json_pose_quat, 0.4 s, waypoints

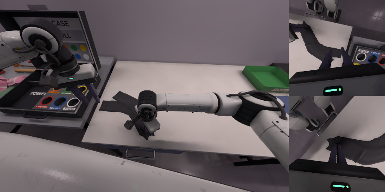R 321 43 842, 0 0 -100, 72 69 -1, 4. L 336 292 1012, 0 0 -100, -46 89 0, 36. Base. Head 12 52. Camera 144 15 1362, 60 13 -79, 21 -98 0
{"right": {"position": [0.321, 0.043, 0.842], "rotation": [0.001, -0.392, -0.920, 0.003], "gripper": 0.004}, "left": {"position": [0.336, 0.292, 1.012], "rotation": [0.000, 0.238, -0.971, 0.001], "gripper": 0.036}, "base": [0.000, 0.000, 0.000], "head": [0.209, 0.907]}

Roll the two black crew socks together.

{"right": {"position": [0.321, 0.043, 0.841], "rotation": [0.001, -0.392, -0.920, 0.004], "gripper": 0.044}, "left": {"position": [0.336, 0.293, 1.012]}, "head": [0.210, 0.906]}
